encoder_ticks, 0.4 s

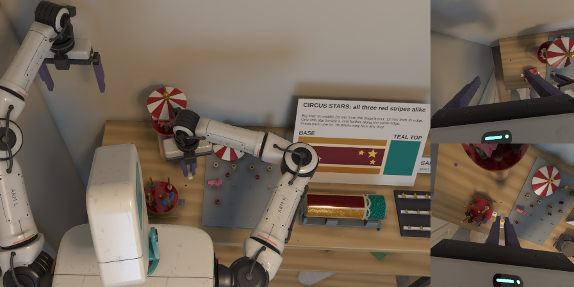R joints 98 29 -92 102 -83 90 -119, 433 -92 160, 0 -1 -100, 21 -98 1, 12. L joints 133 14 -132 44 -42 103 -160, 560 215 398, 0 0 -100, 0 -100 0, 128. Torso joints 333. Base. Camera -253 -147 1483, 51 -1 -86, 2 -100 3
3164,2373,996,3211,1106,3076,697,12,3560,2203,546,2546,1570,3217,224,128,333,0,0,2048

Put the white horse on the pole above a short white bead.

3148,2263,1017,3162,1094,3082,398,0,3561,2203,546,2546,1570,3217,225,128,333,0,0,2048
